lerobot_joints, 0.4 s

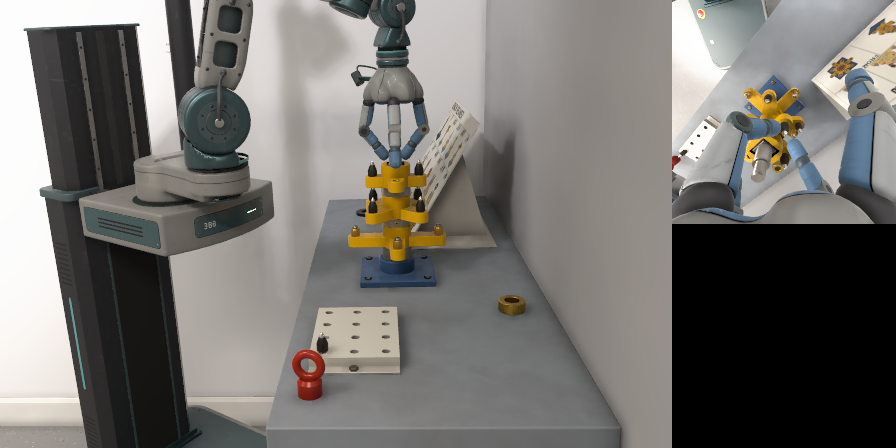R joints 9 -65 5 110 0 65 22, 415 248 233, 0 0 -100, 83 55 0, 20, tips 0 -19 156, 105 0 151, 0 19 156, -106 0 151. Torso joints 573. Base. Camera 1111 -841 482, -59 76 -29, 80 60 -4
{"j1.pos": 9.4, "j2.pos": -64.6, "j3.pos": 5.1, "j4.pos": 110.0, "j5.pos": -0.1, "j6.pos": 64.6, "j7.pos": 21.8, "grip.pos": 12, "thumb_x.pos": 0.0, "thumb_y.pos": -19.3, "thumb_z.pos": 155.9, "index_x.pos": 105.4, "index_y.pos": 0.0, "index_z.pos": 151.0, "middle_x.pos": 0.0, "middle_y.pos": 19.5, "middle_z.pos": 156.5, "ring_x.pos": -105.6, "ring_y.pos": 0.0, "ring_z.pos": 151.3, "t1.pos": 573.3, "forward.pos": 0.0, "left.pos": 0.0, "turn_left.pos": 0.0}

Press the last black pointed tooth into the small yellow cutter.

{"j1.pos": 11.8, "j2.pos": -62.5, "j3.pos": -3.4, "j4.pos": 106.3, "j5.pos": -0.4, "j6.pos": 76.7, "j7.pos": 20.5, "grip.pos": 15, "thumb_x.pos": 0.0, "thumb_y.pos": -21.6, "thumb_z.pos": 157.6, "index_x.pos": 122.1, "index_y.pos": 0.0, "index_z.pos": 140.0, "middle_x.pos": 0.0, "middle_y.pos": 21.3, "middle_z.pos": 157.4, "ring_x.pos": -122.0, "ring_y.pos": 0.0, "ring_z.pos": 139.2, "t1.pos": 573.4, "forward.pos": 0.0, "left.pos": 0.0, "turn_left.pos": 0.0}
